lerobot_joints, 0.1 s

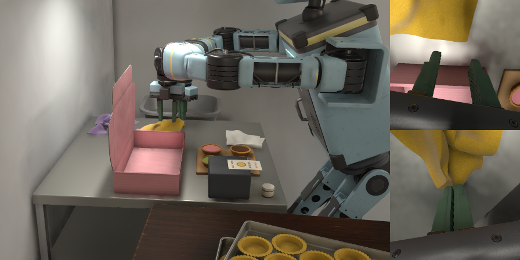R joints 109 33 -96 96 85 -82 14, 515 -151 42, 1 0 -100, 75 -66 1, 1. L joints 114 10 -94 72 92 -87 -39, 559 25 92, -1 0 -100, -98 19 1, 36. Torso joints 434. Base. Camera 460 1450 580, 0 -94 -35, -100 -1 3
{"right_j1.pos": 109.3, "right_j2.pos": 33.2, "right_j3.pos": -95.8, "right_j4.pos": 96.0, "right_j5.pos": 85.2, "right_j6.pos": -82.0, "right_j7.pos": 14.4, "right_grip.pos": 1, "left_j1.pos": 113.8, "left_j2.pos": 10.0, "left_j3.pos": -93.9, "left_j4.pos": 71.8, "left_j5.pos": 91.7, "left_j6.pos": -86.7, "left_j7.pos": -39.1, "left_grip.pos": 33, "t1.pos": 434.2, "forward.pos": 0.0, "left.pos": 0.0, "turn_left.pos": 0.0}

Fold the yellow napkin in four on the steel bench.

{"right_j1.pos": 109.3, "right_j2.pos": 33.2, "right_j3.pos": -95.8, "right_j4.pos": 96.0, "right_j5.pos": 85.2, "right_j6.pos": -82.0, "right_j7.pos": 14.4, "right_grip.pos": 0, "left_j1.pos": 112.8, "left_j2.pos": 7.8, "left_j3.pos": -94.0, "left_j4.pos": 66.0, "left_j5.pos": 90.8, "left_j6.pos": -86.1, "left_j7.pos": -43.5, "left_grip.pos": 33, "t1.pos": 434.2, "forward.pos": 0.0, "left.pos": 0.0, "turn_left.pos": 0.0}
